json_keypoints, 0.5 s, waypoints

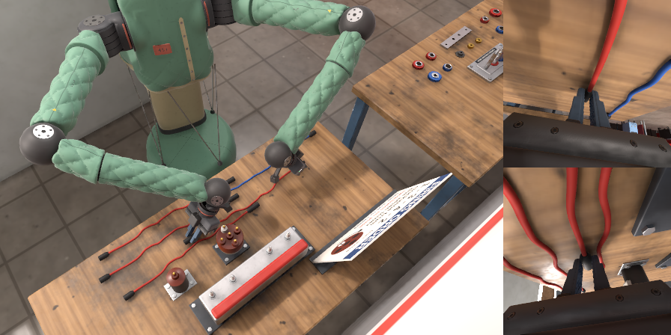R 837 -177 22, 17 -56 -81, 95 31 -1, 17. L 720 287 22, -14 56 -81, -97 -24 1, 11. Base. Camera 1352 -178 1242, -48 20 -85, 39 92 0
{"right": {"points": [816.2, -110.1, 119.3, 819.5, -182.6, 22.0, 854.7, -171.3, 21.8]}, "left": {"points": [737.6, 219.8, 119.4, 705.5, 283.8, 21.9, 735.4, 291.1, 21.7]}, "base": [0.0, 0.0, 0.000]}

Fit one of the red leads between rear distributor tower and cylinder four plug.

{"right": {"points": [888.3, -193.8, 209.2, 879.9, -201.8, 89.4, 899.1, -196.3, 89.3]}, "left": {"points": [749.1, 226.7, 206.3, 738.8, 228.5, 86.4, 757.2, 236.3, 86.6]}, "base": [0.0, -0.1, 0.000]}
